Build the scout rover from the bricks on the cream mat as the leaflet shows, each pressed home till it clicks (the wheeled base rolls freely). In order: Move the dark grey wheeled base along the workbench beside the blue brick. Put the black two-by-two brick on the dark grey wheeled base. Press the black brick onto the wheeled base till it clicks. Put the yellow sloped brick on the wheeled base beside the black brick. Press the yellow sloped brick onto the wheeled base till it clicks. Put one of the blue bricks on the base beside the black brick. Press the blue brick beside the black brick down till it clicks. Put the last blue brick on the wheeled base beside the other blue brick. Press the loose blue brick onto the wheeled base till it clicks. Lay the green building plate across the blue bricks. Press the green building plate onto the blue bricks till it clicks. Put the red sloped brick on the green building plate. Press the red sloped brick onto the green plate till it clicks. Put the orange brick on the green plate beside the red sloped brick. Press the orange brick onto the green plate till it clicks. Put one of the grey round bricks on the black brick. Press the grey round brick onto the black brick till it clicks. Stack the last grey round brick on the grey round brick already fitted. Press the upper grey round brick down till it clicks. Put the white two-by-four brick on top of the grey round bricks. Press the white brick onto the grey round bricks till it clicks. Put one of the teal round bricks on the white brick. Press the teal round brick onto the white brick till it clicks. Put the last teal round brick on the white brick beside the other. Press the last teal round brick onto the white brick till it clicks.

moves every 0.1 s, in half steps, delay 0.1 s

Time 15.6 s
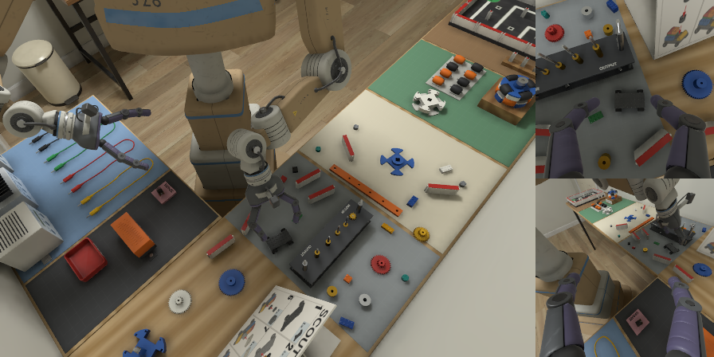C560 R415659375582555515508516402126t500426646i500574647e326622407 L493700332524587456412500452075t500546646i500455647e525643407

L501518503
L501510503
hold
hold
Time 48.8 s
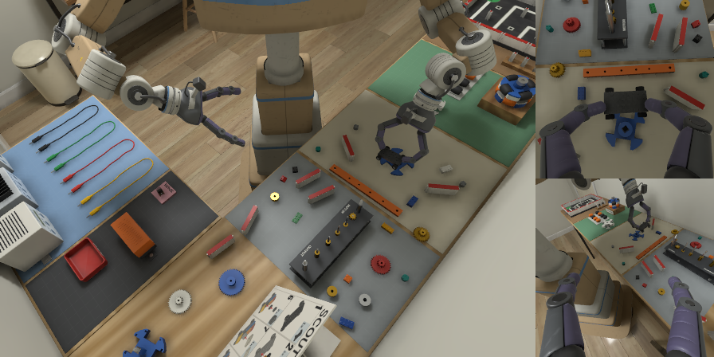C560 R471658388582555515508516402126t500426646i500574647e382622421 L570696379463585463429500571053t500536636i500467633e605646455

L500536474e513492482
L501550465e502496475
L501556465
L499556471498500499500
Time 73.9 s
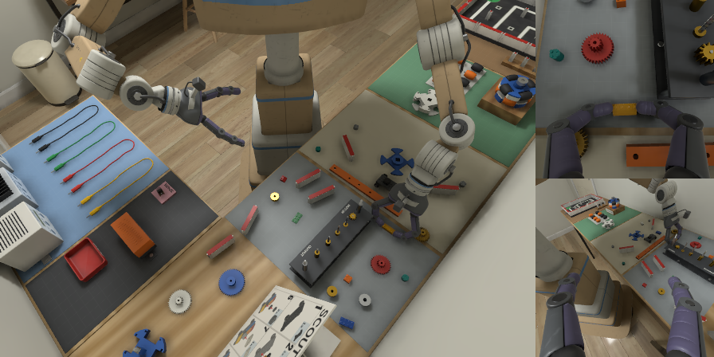C560 R471659388582555515508516402126t500426646i500574647e382622421 L563718334465586463428500569029t500523629i500478630e589634411

Lt500493497i500512495
Lt500494498i500510496
Lt500493498i500510497
L501498506
Lt500493498i500511496
hold
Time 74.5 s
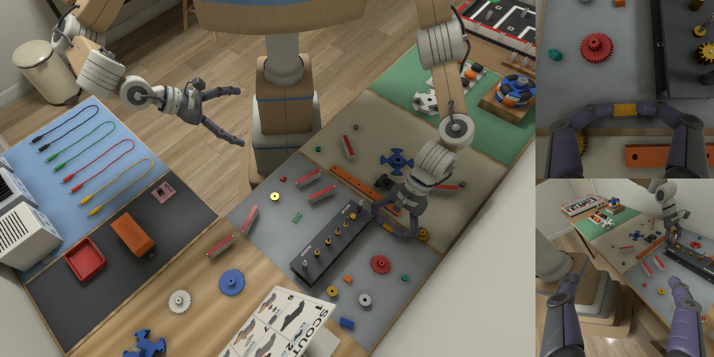C560 R471659388582555515508516402126t500426646i500574647e382622421 L563718335465586463428500569027t500522629i500479629e589634411

hold
L501488506
L501472506500498500500
L500456512500486500500t500494498i500509497
L499446521500470500500t500497499i500505499
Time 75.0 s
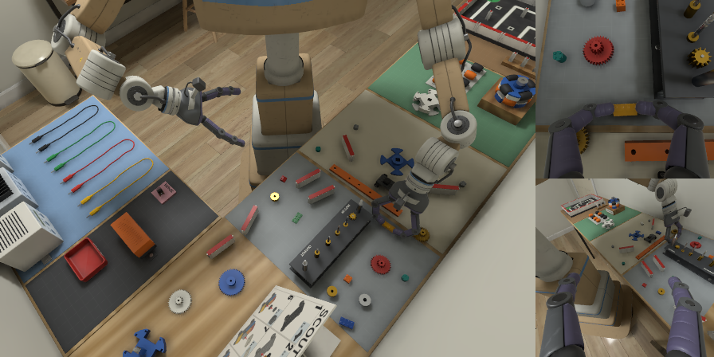C560 R471659388582555515508516402126t500426646i500574647e382622421 L563712336469587461423500563027t500522629i500479630e591637416

L491446537500456500500
L481450549500450500500t500496498i500507497
L470460559498446499500t500495498i500509496
L464472560498444499500t500494498i500510496e481532571
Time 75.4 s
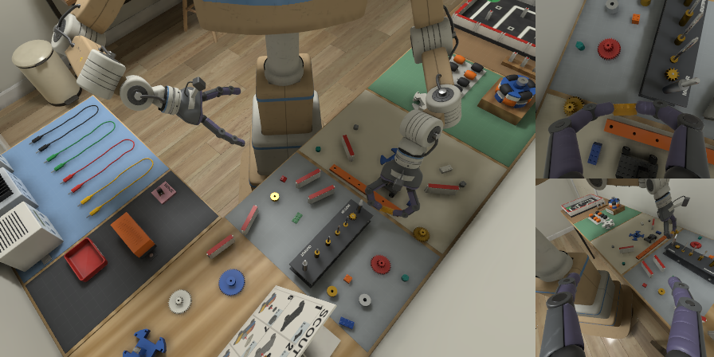C560 R471658389582555515508516402126t500426646i500574647e382622421 L560704345483587453406501535027t500522629i500479630e590648434

L459482562499442502500t500493497i500511495e493520552
L454488558499442502500i500512495e509504523
L456492555500448500500e520490487
L461494554500452500500t500492497e518480460
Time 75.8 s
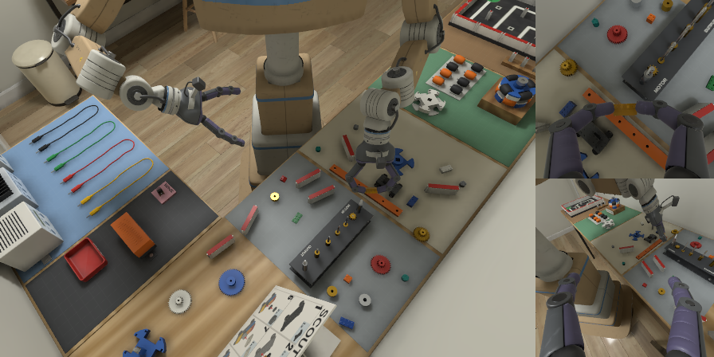C560 R471658389582555515508516402126t500426646i500574647e382622421 L551701357503586450400500494027t500522629i500479630e592649440

L472496544498462499500i500512495e511482457
L481498533500478500500
L488498523500490500500
L495498511t500494498i500510496
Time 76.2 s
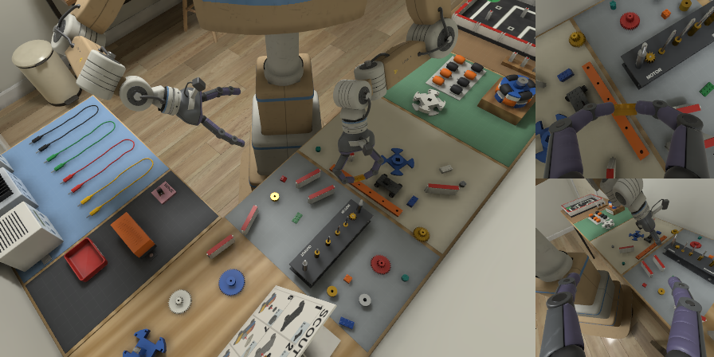C560 R471659388582555515508516402126t500426646i500574647e382622421 L547701364513586451403500474026t500522630i500479630e594646433

L500498504500500500500t500496499i500506498
Lt500497499i500505498
hold
Li500506498 B502498505
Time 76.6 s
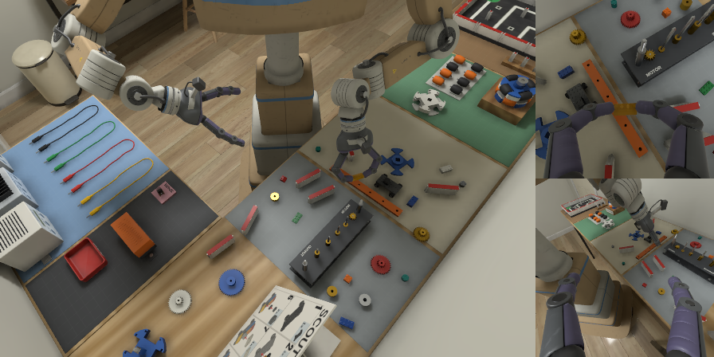C560 R471659388582555515508516402126t500426646i500574647e382622421 L546701365514586451403500474027t500522630i500479630e594646432

B505493516
B509488530
B514483543
B518478555
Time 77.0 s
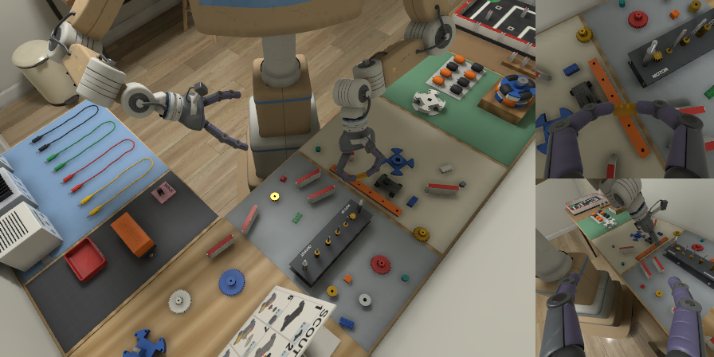C560 R473658383581555522516515403126t500426646i500574647e382622407 L550701365518586452406500466027t500522630i500479630e591646437

B520475563
B523473570
B524472571
B524472572
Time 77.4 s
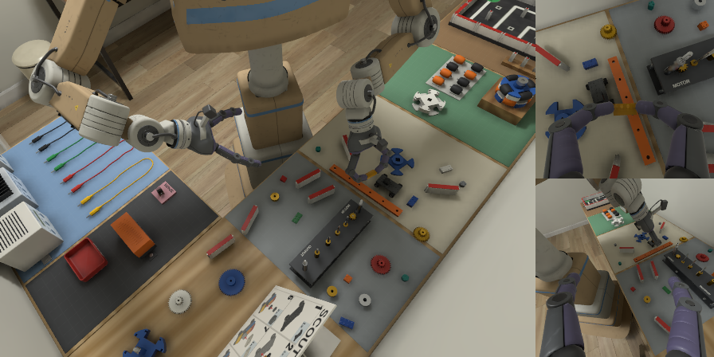C560 R479659368574555538536516408126t500426646i500574647e384622374 L558701367527586457415500448027t500522630i500478630e583646446

B522474568
B519476560
B517479551
B513485538
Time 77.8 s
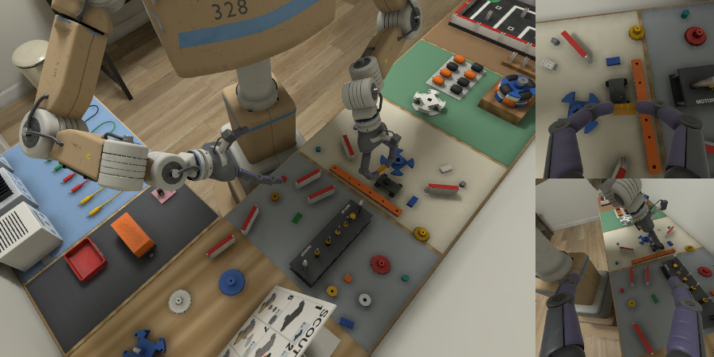C560 R487659356565555553554516417126t500426646i500574647e393622345 L565701370535586463427500432027t500522630i500478630e575646453

B508490525
B503495512
hold
hold
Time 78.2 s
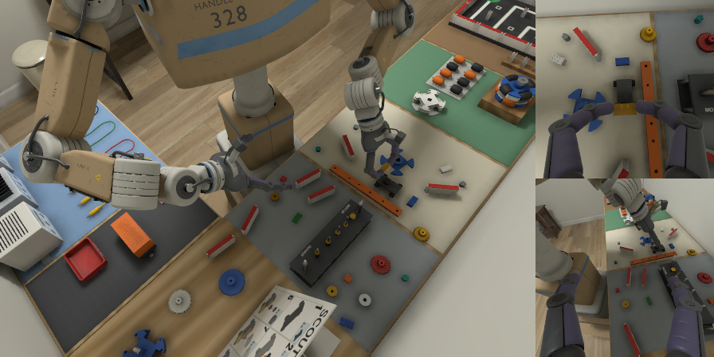C560 R489659354563555555556516419126t500426646i500574647e396622338 L566701371536586464429500429027t500522630i500479630e573646454

hold
hold
hold
hold
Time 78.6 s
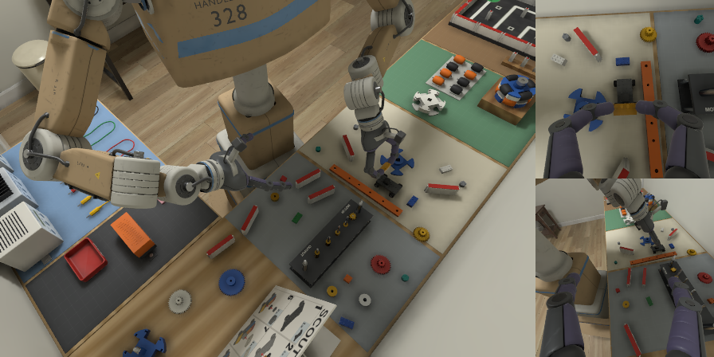C560 R489659354563555555556516419126t500426646i500574647e396622338 L566701371536586464429500429027t500522630i500479630e573646454

hold
L502516504
L502536504
L502542504e477512503
L502538504e478512505
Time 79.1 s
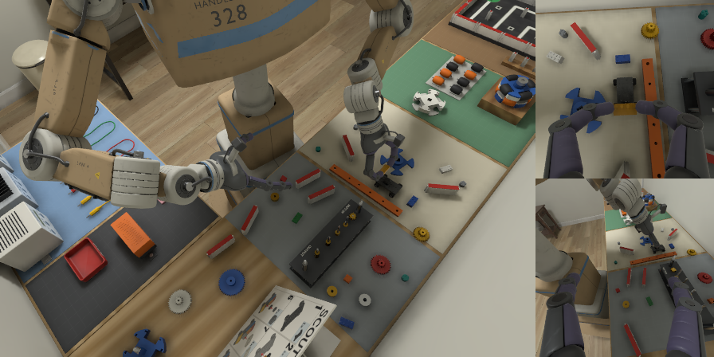C560 R489659354563555554556516419126t500426646i500574647e396622338 L567707371536586464429500429027t500522630i500479630e571647454

L501524506t500496498e488506502
Le496502500
hold
hold
